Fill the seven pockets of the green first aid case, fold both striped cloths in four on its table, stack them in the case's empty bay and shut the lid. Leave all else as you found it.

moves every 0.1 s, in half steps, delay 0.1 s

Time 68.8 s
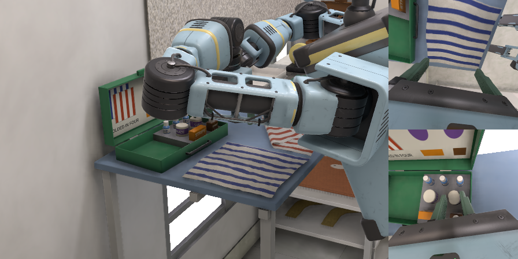C521 R494649657444580522537500593031e584590691 L515628585503600501582498442110e483583515

L501500502
hold
hold
R509484496
R523468492498502501493
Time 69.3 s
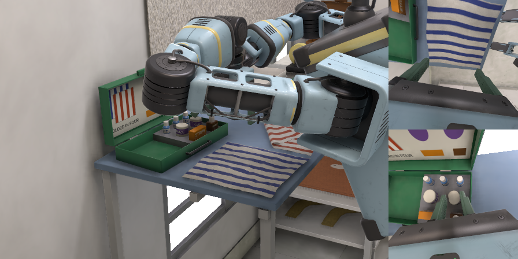C521 R494649657444580522537500593031e584590691 L516628586500600500580500440110e483582516

R541460489495508498500
R559464485490518493500
R577478486484536490500
R591492486475552485500
R601500486472558482500e523488511
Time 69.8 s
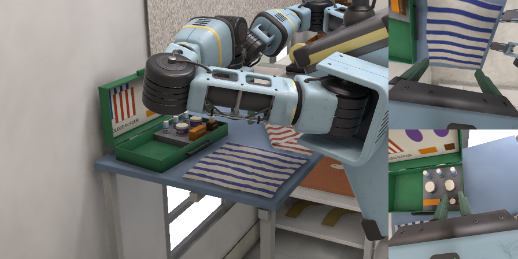C521 R507640654451584524551505586024e589585694 L516628586500600500580500440110e483582516

R606502486472560482500
R605504484472560482500
R602508483472558482500
R599514485473556484500
R597524486474554483500e546514523
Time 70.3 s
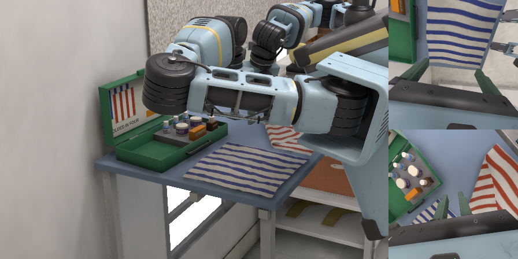C521 R535641650479596520589511543024e597584698 L516628586500600500580500440110e483582516

R597536486475550485500e553522524
R595546486478546486500e558532524
R582550491481540487500e552534517
R558548493484532490500e544530515
R533544496490518493500
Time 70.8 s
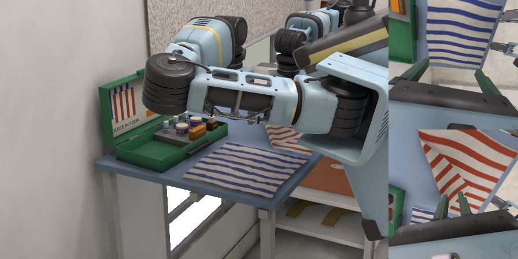C521 R561651647497600504600503498024e612591705 L516628586500600500580500440110e483582516

R514536498
R502520499
R500506500
hold
hold
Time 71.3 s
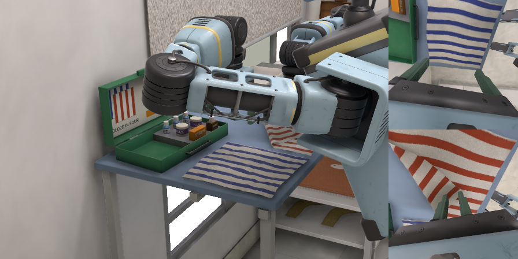C521 R565659647500600499599500490024e615596706 L516628586500600500580500440110e483582516

hold
R499506498501502502500
R497520495501508502500
R497528495500508500500
R497530499500504500500
R500524500
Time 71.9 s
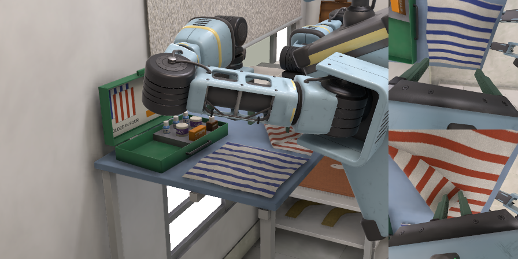C521 R565663646500600500599500485024e614598706 L516628586500600500580500440110e483582516

hold
R500504500
hold
R500502500500500500494
R497504499
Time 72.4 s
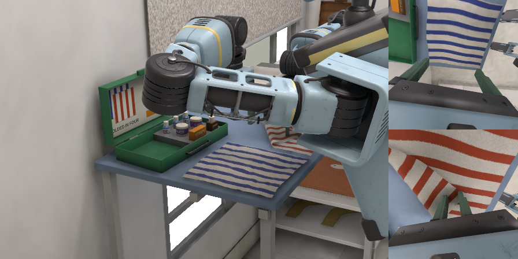C521 R565666646500600500599500485021e614600705 L516628586500600500580500440110e483582516

R497502499500500500492
R498502501
R496502502500500500497
hold
R496502502500500500495
